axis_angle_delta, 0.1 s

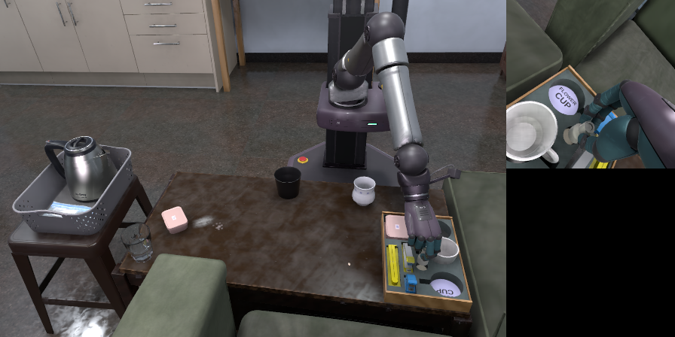R 668 213 88, 1 2 -100, 96 27 2, 10, tips 15 35 124, 24 61 126, 6 59 125, -10 43 56, -22 41 51. Base. Camera 1445 7 908, -78 -22 -59, -21 97 -9

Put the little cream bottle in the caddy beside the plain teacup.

position: 0.0 -0.1 -1.4; rotation: 0.95 0.32 0.00 2.1; gripper: 0.0; thumb: 0.1 0.8 -0.2; index: -0.1 -0.6 -0.2; middle: 0.0 -0.3 -0.1; ring: 0.0 0.0 0.0; little: 0.1 0.0 0.0
base: 0.0 0.0 0.0
